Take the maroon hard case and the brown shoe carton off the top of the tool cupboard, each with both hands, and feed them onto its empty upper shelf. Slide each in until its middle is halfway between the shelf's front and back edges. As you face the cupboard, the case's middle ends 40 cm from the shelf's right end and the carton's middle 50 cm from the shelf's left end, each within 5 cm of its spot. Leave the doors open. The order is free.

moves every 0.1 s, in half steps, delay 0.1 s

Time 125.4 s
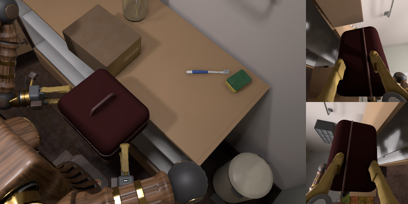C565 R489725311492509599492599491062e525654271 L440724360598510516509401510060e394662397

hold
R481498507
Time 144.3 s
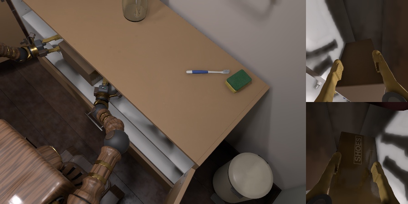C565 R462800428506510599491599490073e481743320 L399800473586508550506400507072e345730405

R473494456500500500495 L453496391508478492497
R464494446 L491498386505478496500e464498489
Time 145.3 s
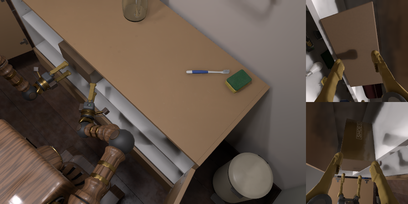C565 R448799405507510599491599491065e485738319 L415801435570506571504400504067e343729405

R494496493
L501498498
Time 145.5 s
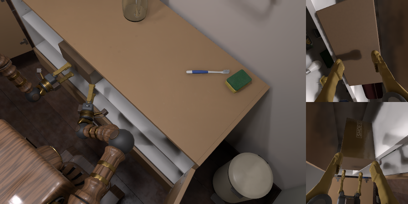C565 R447799404507510599491599491065e485738319 L418802434570507571505400505067e346730405

hold
R499498498
hold
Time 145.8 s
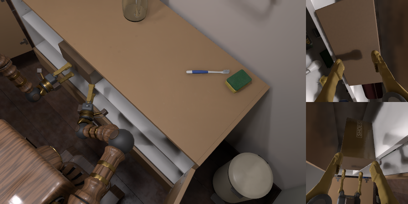C565 R447798404507510599491599491065e485738319 L418802434570507571505400505067e347730405

hold
hold
L498496501
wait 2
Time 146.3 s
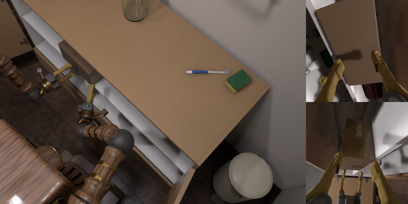C565 R447799404507510599491599491065e485738319 L418802434570507571505400505067e346730405

R499498498
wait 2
L502498501
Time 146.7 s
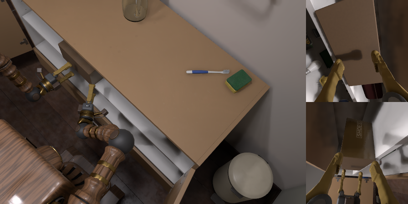C565 R447799404507510599491599491065e485738319 L418801434570507571505400505067e346729405

L508500508
L521500517
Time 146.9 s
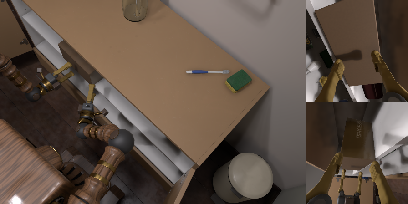C565 R447799404507510599491599491065e485738319 L418801435570507571505400505067e346729405

L531500529501500502500e534506503
L542498540e542508503
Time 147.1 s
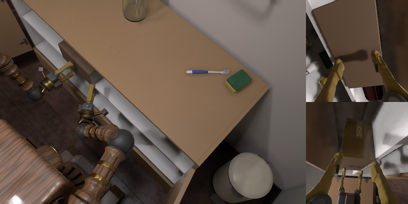C565 R447799404507510599491599491065e485738319 L420802437570507571505400505067e348729405

L549498551e551510503
L558498559e559510502
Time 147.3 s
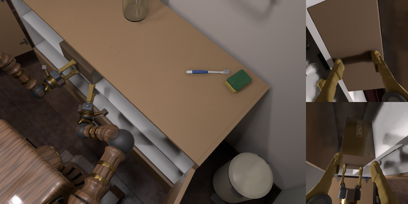C565 R447798404507510599491599491065e485738319 L423802440570507571505400505067e350730406

L563498563e565514501
L564498565e564516499
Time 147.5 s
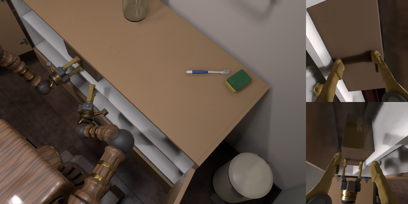C565 R447799404507510599491599491065e485738319 L429802446570507571505400504067e353730406

L564496565
L561496564
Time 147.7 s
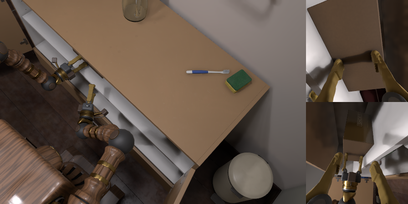C565 R447798404507510599491599491065e485738319 L436802453570507571505400504067e360731406

L557498557
L544498546
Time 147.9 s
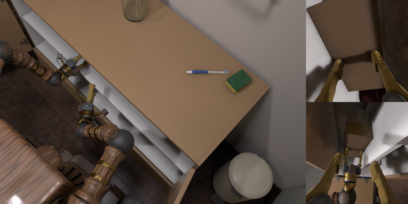C565 R447799404507510599491599491065e485738319 L440802457570507571505400504067e362731406

L529498531
L515498517
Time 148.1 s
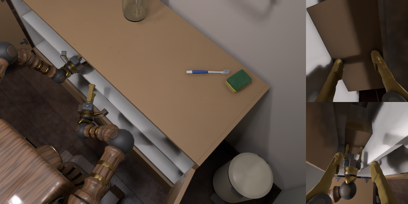C565 R447799404507510599491599491065e485738319 L444802461570507571505400504067e366732405

L505498505
hold
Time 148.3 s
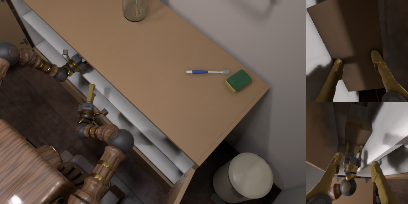C565 R447799404507510599491599491065e485738319 L445802463570507571505400505067e368733405

hold
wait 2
L492498492
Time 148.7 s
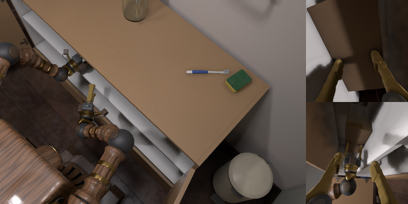C565 R447799404507510599491599491065e485738319 L445802463570507571505400505067e368733405

R499496496500500500503 L483496482
R496494495e505510496 L466492466
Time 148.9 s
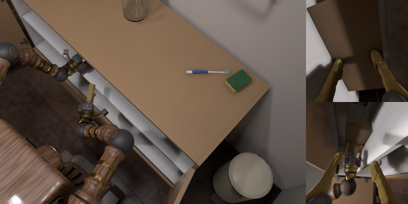C565 R447799404507510599491599491065e485738319 L445802463570507571505400505067e368733405

R496488495500500500511 L448486448500502500511
R494484493 L431478432e450484506
